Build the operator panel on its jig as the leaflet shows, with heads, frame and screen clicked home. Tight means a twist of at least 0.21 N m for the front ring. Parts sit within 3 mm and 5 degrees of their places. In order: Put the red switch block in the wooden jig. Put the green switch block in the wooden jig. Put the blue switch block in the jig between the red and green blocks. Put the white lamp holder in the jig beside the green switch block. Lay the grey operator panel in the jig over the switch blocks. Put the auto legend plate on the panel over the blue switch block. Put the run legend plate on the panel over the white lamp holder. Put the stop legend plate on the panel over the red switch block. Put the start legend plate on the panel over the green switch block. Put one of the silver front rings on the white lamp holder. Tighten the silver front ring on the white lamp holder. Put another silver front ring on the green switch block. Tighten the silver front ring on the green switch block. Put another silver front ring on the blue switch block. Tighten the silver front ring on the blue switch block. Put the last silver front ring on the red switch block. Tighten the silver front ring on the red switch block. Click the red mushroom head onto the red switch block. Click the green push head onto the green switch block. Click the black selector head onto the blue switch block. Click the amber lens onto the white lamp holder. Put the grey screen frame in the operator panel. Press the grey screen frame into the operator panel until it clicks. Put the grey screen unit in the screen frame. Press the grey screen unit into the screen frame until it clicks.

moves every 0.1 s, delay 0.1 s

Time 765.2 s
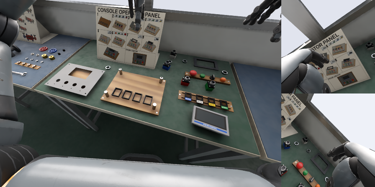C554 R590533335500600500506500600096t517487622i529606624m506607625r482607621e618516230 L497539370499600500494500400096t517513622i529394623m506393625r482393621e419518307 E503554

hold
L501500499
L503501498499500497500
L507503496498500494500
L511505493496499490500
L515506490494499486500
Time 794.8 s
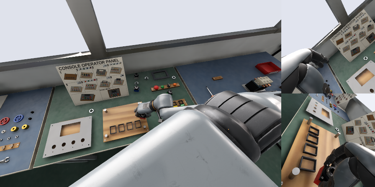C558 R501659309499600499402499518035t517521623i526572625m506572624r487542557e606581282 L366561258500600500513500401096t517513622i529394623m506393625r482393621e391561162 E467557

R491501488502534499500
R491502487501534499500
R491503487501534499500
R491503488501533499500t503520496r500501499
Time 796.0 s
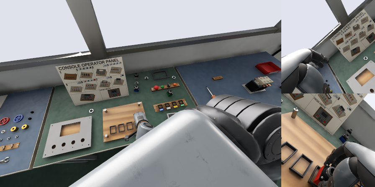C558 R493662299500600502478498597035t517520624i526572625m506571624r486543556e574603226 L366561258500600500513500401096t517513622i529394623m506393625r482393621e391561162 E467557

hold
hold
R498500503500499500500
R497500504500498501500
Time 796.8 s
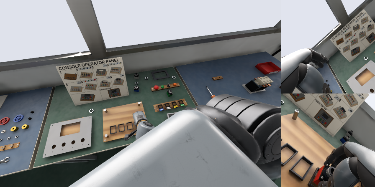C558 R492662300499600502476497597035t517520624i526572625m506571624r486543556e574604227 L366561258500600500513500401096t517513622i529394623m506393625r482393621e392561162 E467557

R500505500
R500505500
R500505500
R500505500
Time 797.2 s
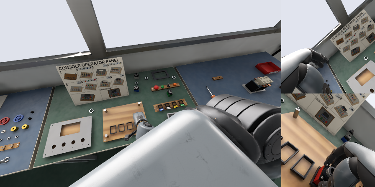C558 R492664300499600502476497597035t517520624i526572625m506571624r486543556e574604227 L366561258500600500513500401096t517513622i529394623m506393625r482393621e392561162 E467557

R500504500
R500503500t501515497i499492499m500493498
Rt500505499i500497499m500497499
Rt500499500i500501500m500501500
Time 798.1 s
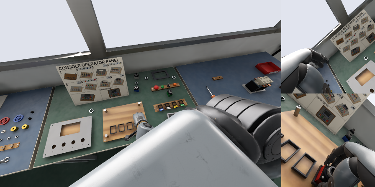C558 R492667300499600502476497597040t517518624i526575625m506574625r486543556e574604227 L366561258500600500513500401096t517513622i529394623m506393625r482393621e392561162 E467557

Rt500497500r500499505
Ri500502500r500499505
Rr500499505
Rr500499504
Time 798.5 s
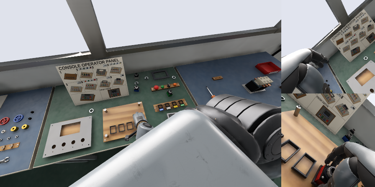C558 R492667300499600502476497597050t517513624i527580625m506580625r487541563e574604228 L366561258500600500513500401096t517513622i529394623m506393625r482393621e392561162 E467557

Rr500499503
hold
hold
R500494500
R500487501
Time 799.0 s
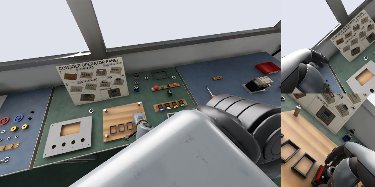C558 R492667300499600502476497597050t517513624i527580625m506580625r487540566e574604228 L366561258500600500513500401096t517513622i529394623m506393625r482393621e392561162 E467557

R502480502
R505477505t500497500i500503500m500503500
R513482512
R523489521
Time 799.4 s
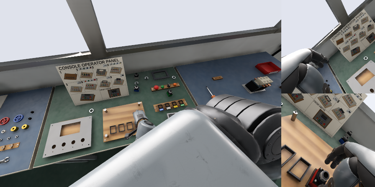C558 R493660301499600502476497597051t517513624i527580625m506580625r487540567e575603226 L366561258500600500513500401096t517513622i529394623m506393625r482393621e392561162 E467557

R533494531e520496514
R540496538499499500500
R543498541
R544500542
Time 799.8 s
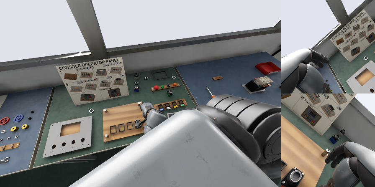C558 R507656314499600502475498597056t517511624i527583625m506583625r487540567e583601232 L366561258500600500513500401096t517513622i529394623m506393625r482393621e392561163 E467557

R544500542500500499500
R545501542e524489525
R545501542
R545501542500500500500
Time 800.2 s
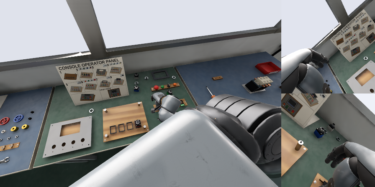C558 R523656329499600501474499597056t517511624i527583625m506583625r487540567e593597242 L366561258500600500513500401096t517513622i529394623m506393625r482393621e392561162 E467557

R545501542
R543500541
R539500536500500499500
R533500530
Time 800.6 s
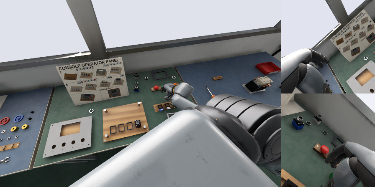C558 R543657347499600500474500596056t517511624i527583625m506583625r487540567e601591253 L366561258500600500513500401096t517513622i529394623m506393625r482393621e391561162 E467557

R524500523
R516500515
R508500507
R503500502
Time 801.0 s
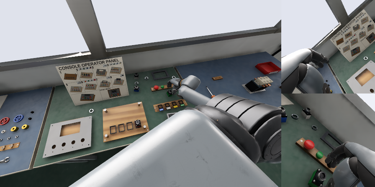C558 R555657359500600500473500596056t517511624i527583625m506583625r487540567e605587260 L366561258500600500513500401096t517513622i529394623m506393625r482393621e392561162 E467557

hold
hold
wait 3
R500501499
hold
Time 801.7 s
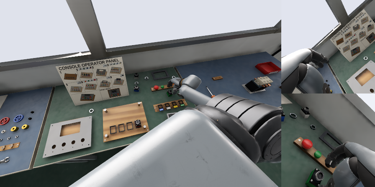C558 R557657361500600500473500596056t517511624i527583625m506583625r487540567e605587260 L366561258500600500513500401096t517513622i529394623m506393625r482393621e392561162 E467557

hold
hold
Re506491506
Re512480513
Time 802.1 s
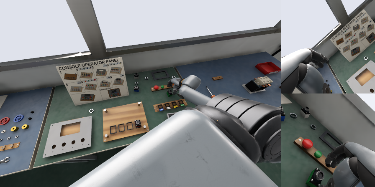C558 R557658360500600500473500596056t517511624i527583625m506583625r487540567e605587260 L366561258500600500513500401096t517513622i529394623m506393625r482393621e392561162 E467557

R500499501e513476516
Re512475517
Re510475517
R500500500500499500500e507481513
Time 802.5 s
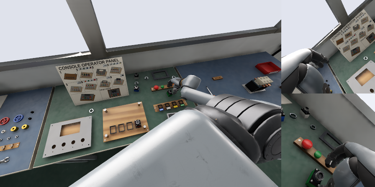C558 R557657360500600500473500596056t517511624i527583625m506583625r487540567e610578267 L366561258500600500513500401096t517513622i529394623m506393625r482393621e391561162 E467557

Re503491506
hold
hold
hold
R498508501500499500500
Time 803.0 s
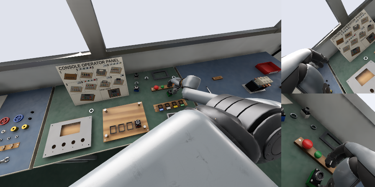C558 R557657360500600500473500596056t517511624i527583625m506583625r487540567e612573270 L366561258500600500513500401096t517513622i529394623m506393625r482393621e392561162 E467557

R497517502500498501500
R498523501
R499525500500499500500
R500520500
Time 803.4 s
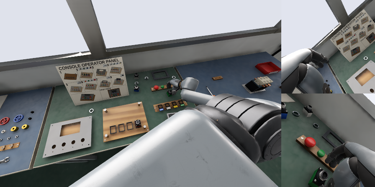C558 R556664361499600500471500596056t517511624i527583625m506583625r487540567e610577271 L366561258500600500513500401096t517513622i529394623m506393625r482393621e392561162 E467557

R500512500
R500505499
R500502499
R500500500
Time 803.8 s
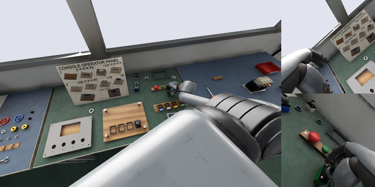C558 R556670361500600500470500596056t517511624i527583625m506583625r487540567e608582271 L366561258500600500513500401096t517513622i529394623m506393625r482393621e392561162 E467557

Rt500503500i500498500m500497500
Rt500506500i500495500m500495500
Rm500495500
R500500500t500504500i500495500m500495500
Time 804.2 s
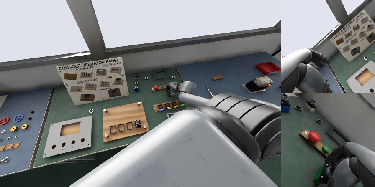C558 R556670361500600500470500596049t517514624i527580625m506579625r487540567e608582270 L366561258500600500513500401096t517513622i529394623m506393625r482393621e392561162 E467557

Rt500504500i500495500m500495500
Rt500504500i500495500m500495500
Rt500504500i499495500m500495500
Rt500504500i499494500m500495500
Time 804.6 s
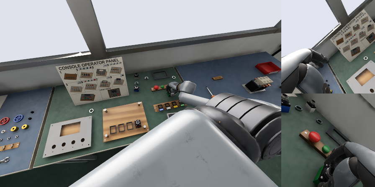C558 R556670361500600500470500596039t517519624i526574625m506574625r487540567e608582271 L366561258500600500513500401096t517513622i529394623m506393625r482393621e392561162 E467557

Rt500501500i500499500m500499500
Rt500508499i500497499m500497499r500500499
Rt501516496i500493498m500494497r500500497
Rt502521495i499491498m500491497
Rr500500497
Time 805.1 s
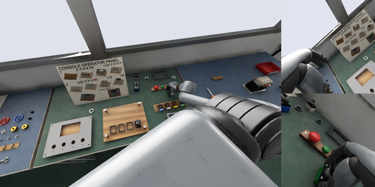C558 R556670361500600500470500596035t517520623i526572625m506572624r487540565e608582271 L366561258500600500513500401096t517513622i529394623m506393625r482393621e392561162 E467557

R500500500t502520496i499489498m500490497r500500497
Rr500500497
Rr500500497
hold
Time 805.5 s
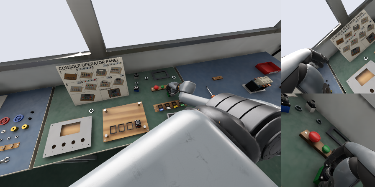C558 R556670361500600500470500596035t517521624i526572625m506572624r487540561e608582270 L366561258500600500513500401096t517513622i529394623m506393625r482393621e392561162 E467557

Rr500501497
hold
hold
R500494500r500501499
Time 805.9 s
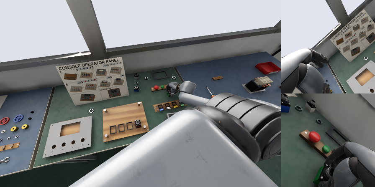C558 R556670361500600500470500596035t517521624i526572625m506572624r487541558e608582270 L366561258500600500513500401096t517513622i529394623m506393625r482393621e392561162 E467557

R500487500
R496477498
R492469494
R482466487500501500500e508483495
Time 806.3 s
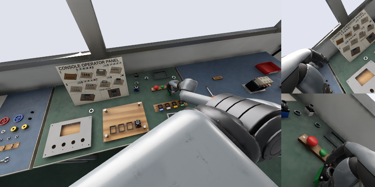C558 R555662360500600500470500596035t517521624i526572625m506572624r487542557e609578270 L366561258500600500513500401096t517513622i529394623m506393625r482393621e391561162 E467557

R471468479
R461476471
R454485466500501500500
R450492464e489524494
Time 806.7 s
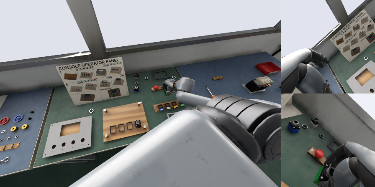C558 R541650350500600500472500596035t517521624i526572625m506572624r487542557e611575267 L366561258500600500513500401096t517513622i529394623m506393625r482393621e391561162 E467557

R450497464500501500500e486527499
R451500464
R450501463499501500500
R449501463
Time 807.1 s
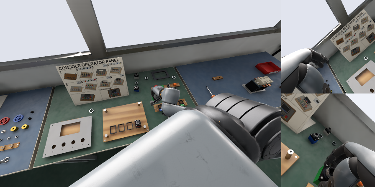C558 R520649334500600501474499596035t517521624i526572625m506572624r487542557e605587264 L366561258500600500513500401096t517513622i529394623m506393625r482393621e391561162 E467557

R449500463
R450500463500500500500e466534501
R450501463500501500500e462532500
R450502463e458531497
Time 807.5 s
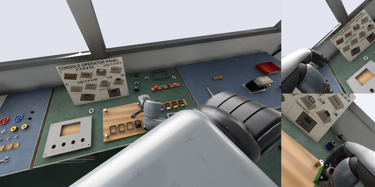C558 R500649320500600501475499597035t517521624i526572625m506572624r487542557e592603264 L366561258500600500513500401096t517513622i529394623m506393625r482393621e392561162 E467557

R450502463499501500500e455528495
R451505464e455523494
R453510466e457518493
R461517471500501501500e466513493
